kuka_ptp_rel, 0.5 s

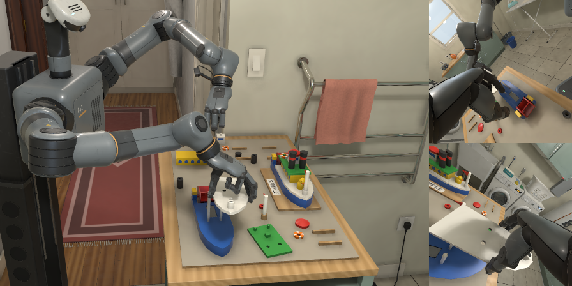R joints 80 81 -80 125 60 -61 69, 587 -182 1054, 1 -1 -100, 100 7 1, 90, tips 16 -5 124, 29 102 125, 6 101 125, -14 43 56. L joints 114 72 -95 111 142 -54 -43, 500 59 1131, 0 0 -100, 2 100 0, 19, tips 16 -22 124, 26 -71 125, 6 -44 75, -13 -40 66. Torso joints 665. Base. Camera 668 -1261 1711, -11 90 -42, 99 14 4

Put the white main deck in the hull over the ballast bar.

R: PTP_REL {A1 -0.09, A2 0.12, A3 -2.03, A4 6.58, A5 -2.25, A6 4.62, A7 -3.06}
R: GRIP(74.6)
L: PTP_REL {A1 0.04, A2 -0.03, A3 0.05, A4 -0.10, A5 0.05, A6 -0.11, A7 0.01}
L: GRIP(19.6)
SET_torso({t1 -0.8})
